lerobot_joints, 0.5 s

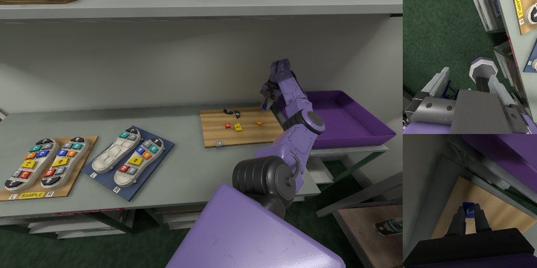R joints 128 108 72 53 28 121 2, 197 -820 902, 0 0 -100, -99 15 0, 23. L joints 152 52 44 92 -15 -120 69, 484 332 1131, 0 0 -100, 0 -100 0, 94. Torso joints 703. Base. Head -54 48. Camera 96 -64 1417, 39 -54 -75, -81 -59 0
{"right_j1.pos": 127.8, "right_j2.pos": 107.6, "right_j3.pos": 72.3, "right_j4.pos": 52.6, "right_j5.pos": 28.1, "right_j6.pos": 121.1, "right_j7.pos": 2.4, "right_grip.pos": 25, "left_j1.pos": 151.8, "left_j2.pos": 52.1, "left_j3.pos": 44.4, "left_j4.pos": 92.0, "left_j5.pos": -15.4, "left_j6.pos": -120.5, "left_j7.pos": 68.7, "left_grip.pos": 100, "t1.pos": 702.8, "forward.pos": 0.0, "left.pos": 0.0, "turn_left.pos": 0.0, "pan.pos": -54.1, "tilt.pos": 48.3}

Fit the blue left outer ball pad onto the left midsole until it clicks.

{"right_j1.pos": 129.1, "right_j2.pos": 113.4, "right_j3.pos": 71.4, "right_j4.pos": 86.0, "right_j5.pos": 22.7, "right_j6.pos": 135.6, "right_j7.pos": 32.8, "right_grip.pos": 0, "left_j1.pos": 151.8, "left_j2.pos": 52.1, "left_j3.pos": 44.4, "left_j4.pos": 92.0, "left_j5.pos": -15.4, "left_j6.pos": -120.5, "left_j7.pos": 68.6, "left_grip.pos": 100, "t1.pos": 702.8, "forward.pos": 0.0, "left.pos": 0.0, "turn_left.pos": 0.0, "pan.pos": -54.0, "tilt.pos": 48.2}
